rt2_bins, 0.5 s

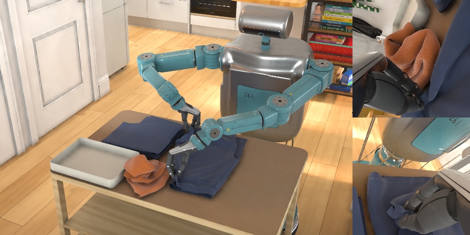R 365 -235 858, 0 0 -100, -64 77 0, 0, tips 14 37 126, 21 53 126, 3 51 127. L 677 -162 836, 44 1 -90, -28 95 -13, 0, tips 15 -37 126, 23 -51 126, 5 -50 127. Base. Camera 1942 439 1829, -80 -38 -47, -43 91 0

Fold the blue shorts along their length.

0 101 125 134 127 129 88 255 128 128 128 128 128 128 128 128 128 128 128 128 128 128 128 255 128 128 128 128 128 128 128 128 128 128 128 128
